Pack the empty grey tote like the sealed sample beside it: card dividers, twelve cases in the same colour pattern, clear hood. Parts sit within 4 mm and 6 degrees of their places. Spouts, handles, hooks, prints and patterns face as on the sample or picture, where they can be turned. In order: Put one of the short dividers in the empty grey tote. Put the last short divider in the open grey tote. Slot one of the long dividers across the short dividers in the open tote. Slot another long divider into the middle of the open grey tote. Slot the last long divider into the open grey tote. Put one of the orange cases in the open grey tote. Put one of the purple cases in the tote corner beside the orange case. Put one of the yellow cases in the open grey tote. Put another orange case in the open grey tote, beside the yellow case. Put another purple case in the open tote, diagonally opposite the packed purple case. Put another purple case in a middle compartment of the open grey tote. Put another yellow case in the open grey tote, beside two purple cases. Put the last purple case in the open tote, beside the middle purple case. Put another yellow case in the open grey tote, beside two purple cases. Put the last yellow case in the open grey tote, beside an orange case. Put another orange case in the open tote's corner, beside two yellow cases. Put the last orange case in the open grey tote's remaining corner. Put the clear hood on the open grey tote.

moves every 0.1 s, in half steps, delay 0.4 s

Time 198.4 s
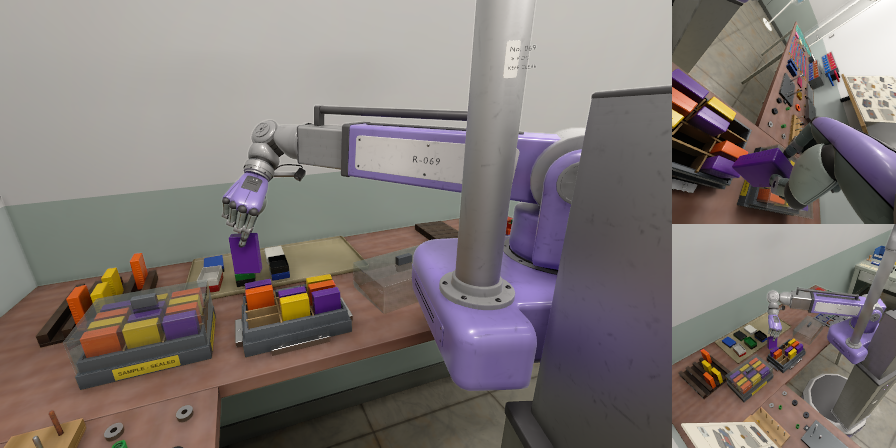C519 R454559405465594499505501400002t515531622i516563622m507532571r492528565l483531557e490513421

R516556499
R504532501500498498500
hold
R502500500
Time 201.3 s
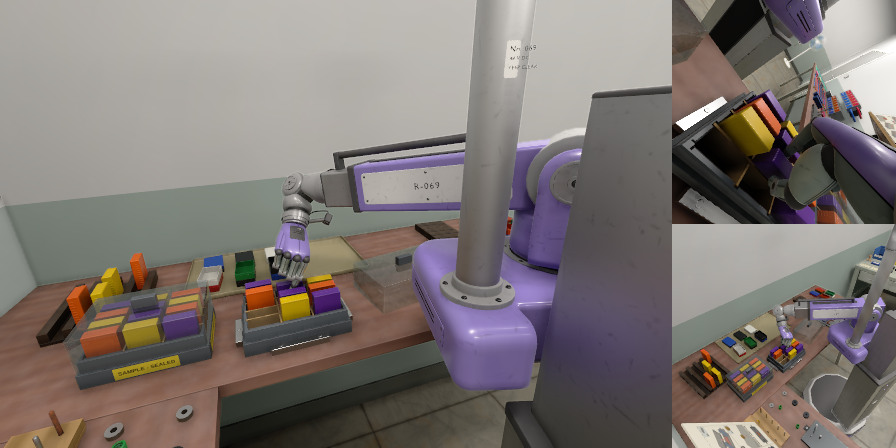C519 R470588406467593486527495404007t515528622i516567623m507532570r493529565l483531557e497538425

Ri499500500m500502511r500499505l499500505
R502488500500502500500t500500499i499501500m499504515r499503512l499502513
R502464500t500503499i499502500
R490446500500508500500t501508498i501496500m500502504r499502504l500501505
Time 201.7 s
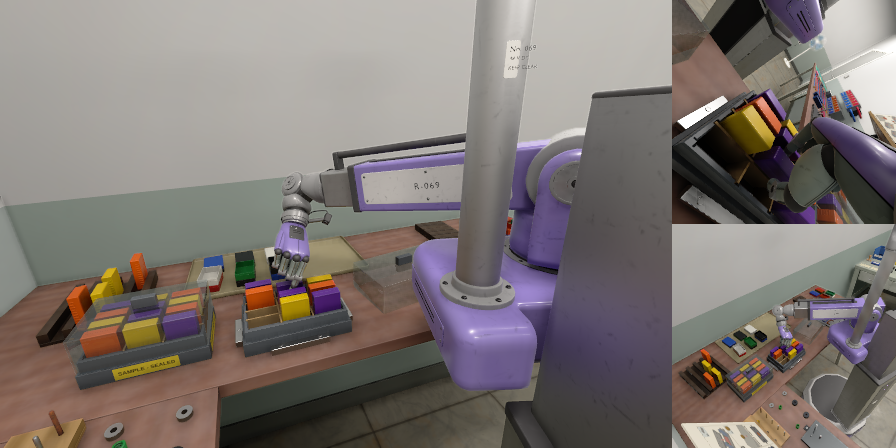C519 R470588406467594486527495404011t515525622i516570623m507532570r493529565l483531557e497538425

R462440499500518500500t500499500i500500501m500501502r499501502l500501503
R429450499502530500500t500501500
R400466500502536500500t499496501i499501500
R386484499502542500500
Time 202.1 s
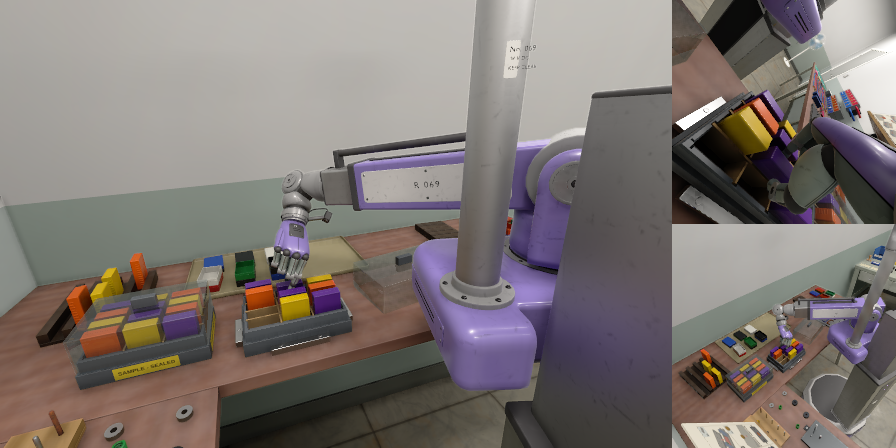C519 R470584406467594487526495403013t515526622i515571623m506536585r492531577l482532569e497533425

R380492498500542502500
R384496499502544502500t500499500
R386496499502544502500
R390498500502544502500
